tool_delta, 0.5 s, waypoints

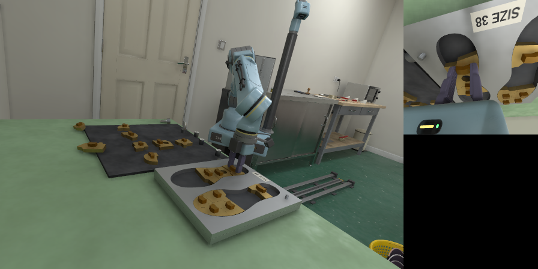R 161 290 631, 0 100 0, 57 0 -82, 26. Camera 336, 5 31 95, 99 -17 0

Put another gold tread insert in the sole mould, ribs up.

R501499504500500500510
